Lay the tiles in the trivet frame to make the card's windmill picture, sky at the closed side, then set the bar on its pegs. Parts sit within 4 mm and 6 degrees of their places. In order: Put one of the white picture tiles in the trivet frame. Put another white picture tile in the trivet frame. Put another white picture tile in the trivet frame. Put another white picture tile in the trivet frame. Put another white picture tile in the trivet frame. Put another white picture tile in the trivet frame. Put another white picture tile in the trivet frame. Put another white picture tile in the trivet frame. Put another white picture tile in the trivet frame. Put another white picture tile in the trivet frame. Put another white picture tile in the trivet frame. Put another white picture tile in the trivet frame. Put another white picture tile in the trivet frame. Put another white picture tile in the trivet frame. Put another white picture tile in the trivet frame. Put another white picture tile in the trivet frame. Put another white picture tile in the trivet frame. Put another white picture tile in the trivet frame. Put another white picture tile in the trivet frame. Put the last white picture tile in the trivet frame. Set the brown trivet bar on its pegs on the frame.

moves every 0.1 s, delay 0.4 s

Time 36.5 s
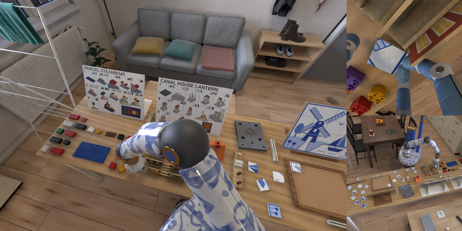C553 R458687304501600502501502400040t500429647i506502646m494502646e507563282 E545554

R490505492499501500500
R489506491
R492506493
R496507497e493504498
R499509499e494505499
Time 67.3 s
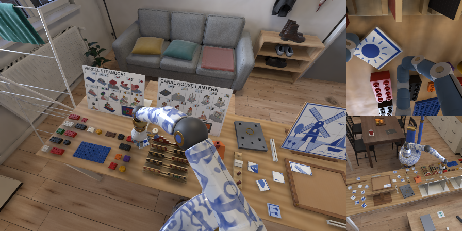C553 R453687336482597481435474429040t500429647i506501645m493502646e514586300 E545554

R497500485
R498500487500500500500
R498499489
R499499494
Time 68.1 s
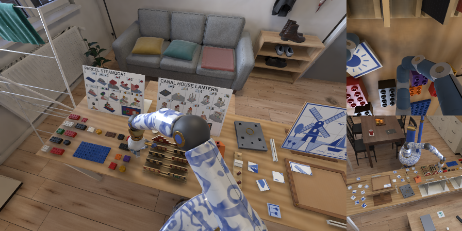C553 R451687324482597481434474429040t500429647i506501645m493502646e514578296 E545554

R496500497
R495500497
R496499499
R498499499t500500499
Rt500499499
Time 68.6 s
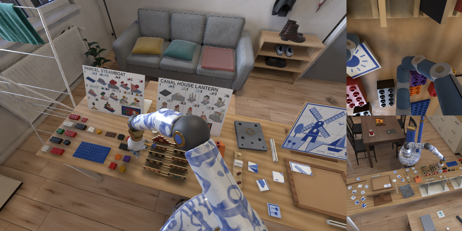C553 R450687324482597481434474429040t500429647i506501645m493502646e513578296 E545554

R502499501t500500499
R503497502
R503490504501496499500t500501501
R503485506503490498500
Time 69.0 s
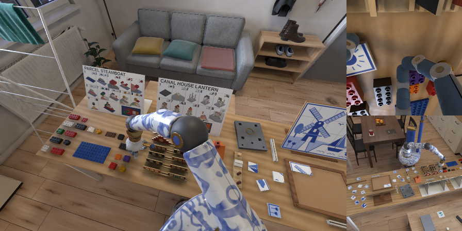C553 R449687323482597481434474429040t500429647i506501645m493502646e512578295 E545554

R503489508508477495500
R503495509512465493500
R502499509514461494500
R503500509514464496500
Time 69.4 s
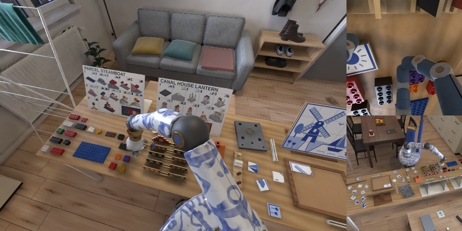C553 R450684325484597481437475426040t500429646i506501645m493502646e513577295 E545554

R504502509510474498500
R504504509506485499500
R503503506503494499500
hold
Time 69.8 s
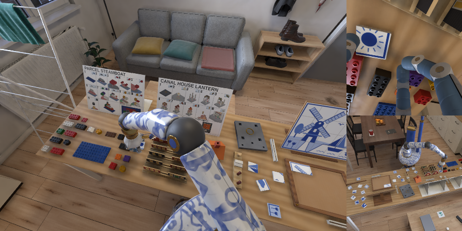C553 R451683328497600492472491404040t500429647i506501645m493502646e509577293 E545554

hold
hold
R498505499500503500500
R496511497499507500500
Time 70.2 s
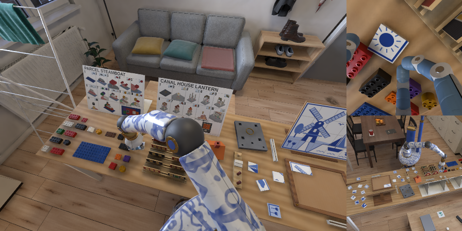C553 R453684332500600502499502400040t500429647i506501645m493502646e509576292 E545554

R495513497499507500500e491508498
R497512498500505501500
R499512499
R500511500
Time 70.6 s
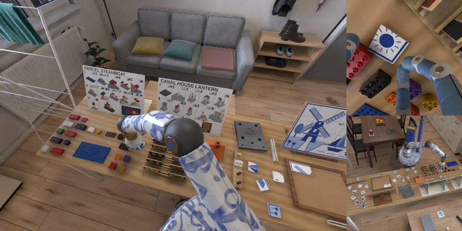C553 R453685332500600502497502400040t500429647i506501645m493502646e508576292 E545554

R500508500
R500504500
hold
R501501500
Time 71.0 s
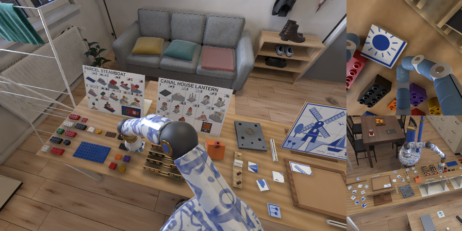C553 R451691331500600501489501401040t500429647i506501645m493502646e505580292 E545554

hold
Rm505500498
Rt500506501m503500499
Rt500507501
Rt500507501
Rt500507501
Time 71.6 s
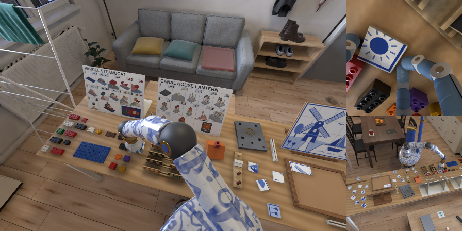C553 R451692331499600501489501401040t500429647i506501645m493502646e505581292 E545554

Rt500507501
Rt500507501m502500499
Rt500507500
Rt500507500
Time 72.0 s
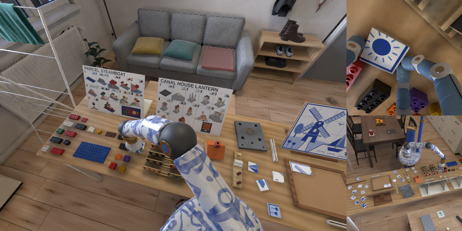C553 R451692331499600501489501401035t500437648i506501645m493502646e505581292 E545554

Rt500506500
R500501499
hold
Rm502499500
hold
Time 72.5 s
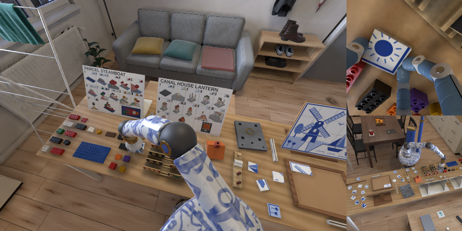C553 R451692331499600501489501401033t500441648i505503645m493503646e505581292 E545554

R500500499
R500495499
R500488499m501499500
R500476500m501499499
R500464500
R500454500
R500449500
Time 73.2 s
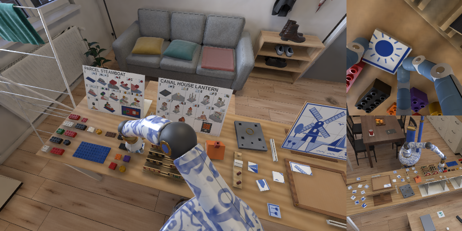C553 R451691331499600501489501401033t500441648i505503645m492504647e505580292 E545554

R501453500m502499499
R501461499
R500477500
R500492500
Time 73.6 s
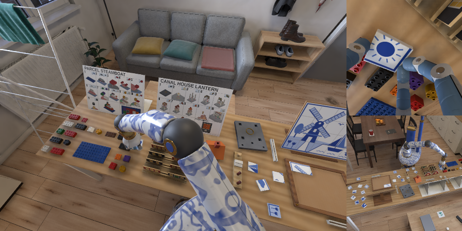C553 R451677331499600502489502401033t500442648i505504645m491503647e508572290 E545554

hold
hold
R500492500
R500484500501500499500
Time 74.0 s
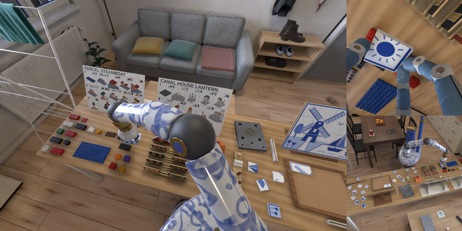C553 R451661331499600502490501401033t500442648i505504645m491503647e512565286 E545554

R500481499502500499500
R500484499
R500490500501500500500
hold
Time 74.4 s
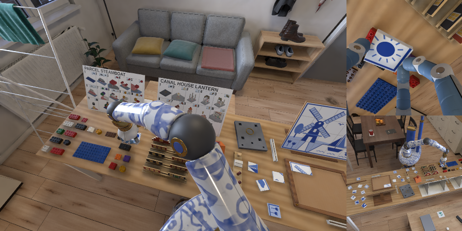C553 R451659331500600502489501401033t500442648i505504645m491503647e512563285 E545554

hold
hold
B501499500
B504494500
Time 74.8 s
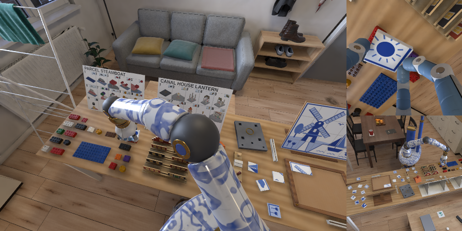C553 R451654331500600504489504401033t500442648i505504645m491503647e512561284 E545554

B509487500
R502499499 B515480501
B520474501
B524469501
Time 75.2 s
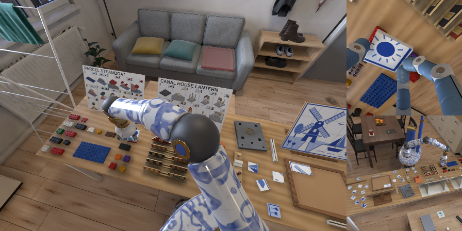C553 R451654331500600504489504401033t500442648i505504645m491503647e512561284 E545554

B528463501
B531458501
B535453501
B538450501
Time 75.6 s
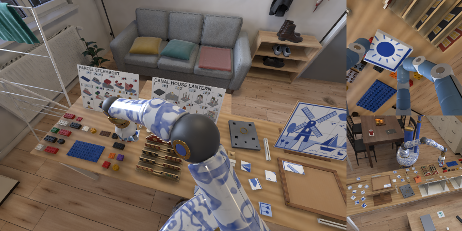C553 R451654331500600504489504401033t500442648i505504645m491503647e513561284 E545554

B540447502
B541444502
B542443501
B543442501
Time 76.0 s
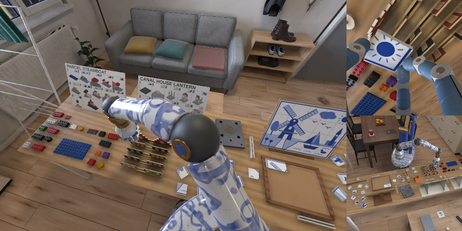C553 R451654331500600504489504401033t500442648i505504645m491503647e509561284 E545554

B543443501
B543444502
B541446502
B539448502
